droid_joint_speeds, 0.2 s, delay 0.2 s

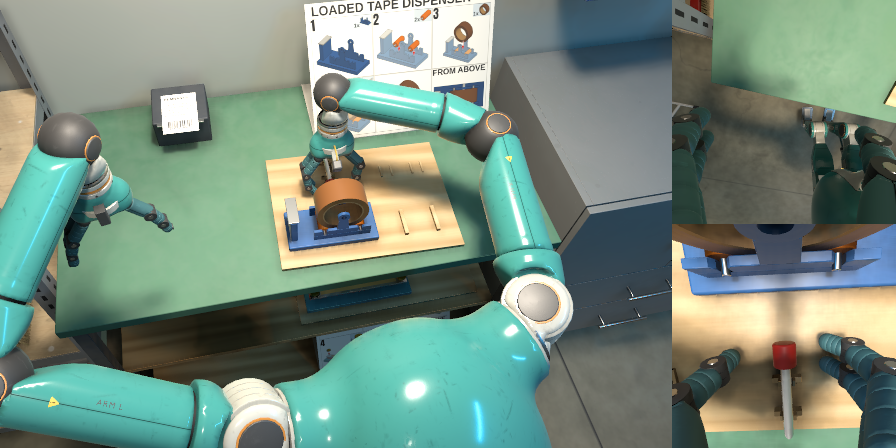R joints 122 49 -78 79 106 -95 -21, 558 -87 29, -13 3 -99, 21 98 0, 72, tips 0 -49 145, 12 39 146, -12 41 147. L joints 162 94 -101 101 120 -109 131, 437 334 229, 0 0 -100, 0 -100 0, 126, tips 0 75 145, 12 -74 147, -12 -74 147. Torso joints 347. Base. Camera -131 238 1038, 49 -24 -84, -38 -92 4

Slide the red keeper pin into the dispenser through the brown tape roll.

[0.00, 0.00, 0.00, 0.00, 0.00, 0.00, 0.00, 0.65, 0.000, 0.035, 0.000, 0.000, 0.000, 0.000, 0.000, -0.012, 0.000, 0.00, 0.00, 0.00, 0.00, 0.00, 0.00, 0.00, 0.00, 0.000, 0.000, 0.000, 0.000, 0.000, 0.000, 0.000, 0.000, 0.000, 0.000, 0.000, 0.000, 0.00]
